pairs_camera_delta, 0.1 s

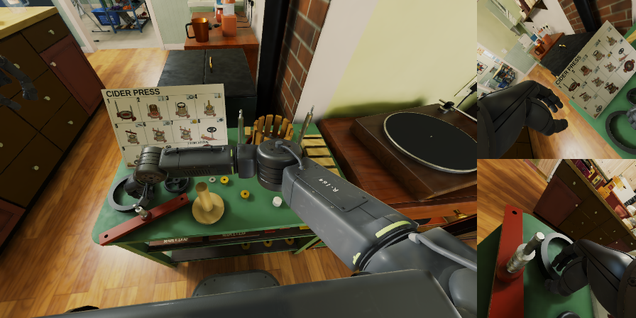R -301 121 555, 0 62 78, -99 -13 11, 24, tips 13 21 104, 17 58 105, 3 57 105, -11 57 102, -23 59 92. L -438 -120 347, 0 62 79, -10 78 -61, 20, tips 12 -23 105, 20 -55 106, 5 -56 105, -8 -33 56, -18 -33 50. Base. Head -6 52. Camera 540, 0 -62 -78

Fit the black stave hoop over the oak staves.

R: position x=+0 y=+9 z=+11 rotation rx=-0.1 ry=+0.1 rz=-0.1 grip=-7 thumb thumb_x=+0 thumb_y=+4 thumb_z=+0 index index_x=+0 index_y=-4 index_z=+0 middle middle_x=+0 middle_y=-5 middle_z=+0 ring ring_x=+0 ring_y=-5 ring_z=+0 little little_x=+0 little_y=-5 little_z=+0 | L: position x=+0 y=+0 z=+0 grip=+1 thumb thumb_x=+0 thumb_y=+0 thumb_z=+0 index index_x=+0 index_y=+1 index_z=+0 middle middle_x=+0 middle_y=+0 middle_z=+0 little little_x=+0 little_y=+0 little_z=+0
